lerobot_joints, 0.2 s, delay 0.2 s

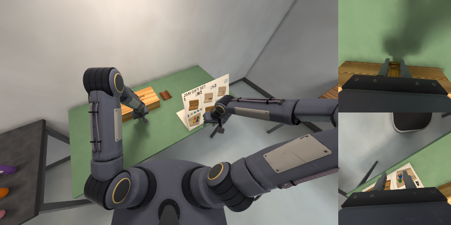R joints 41 19 45 126 -51 45 39, 372 -241 192, 12 0 -99, -1 100 0, 45. L joints -15 54 -22 103 -39 16 67, 514 214 51, 23 13 -96, -48 88 0, 29. Torso joints 585. Base. Head 0 55. Camera 45 -1 788, 57 0 -82, 0 -100 0
{"right_j1.pos": 40.9, "right_j2.pos": 19.2, "right_j3.pos": 44.7, "right_j4.pos": 126.1, "right_j5.pos": -51.0, "right_j6.pos": 45.0, "right_j7.pos": 38.5, "right_grip.pos": 41, "left_j1.pos": -15.3, "left_j2.pos": 54.0, "left_j3.pos": -22.0, "left_j4.pos": 102.7, "left_j5.pos": -38.8, "left_j6.pos": 16.1, "left_j7.pos": 66.6, "left_grip.pos": 26, "t1.pos": 585.2, "forward.pos": 0.0, "left.pos": 0.0, "turn_left.pos": 0.0, "pan.pos": -0.1, "tilt.pos": 55.1}

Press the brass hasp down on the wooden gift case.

{"right_j1.pos": 40.9, "right_j2.pos": 19.3, "right_j3.pos": 44.6, "right_j4.pos": 126.1, "right_j5.pos": -51.0, "right_j6.pos": 45.0, "right_j7.pos": 38.5, "right_grip.pos": 41, "left_j1.pos": -15.3, "left_j2.pos": 53.5, "left_j3.pos": -21.7, "left_j4.pos": 102.8, "left_j5.pos": -38.7, "left_j6.pos": 16.8, "left_j7.pos": 66.3, "left_grip.pos": 39, "t1.pos": 585.3, "forward.pos": -0.1, "left.pos": 0.0, "turn_left.pos": 0.0, "pan.pos": -0.1, "tilt.pos": 55.1}
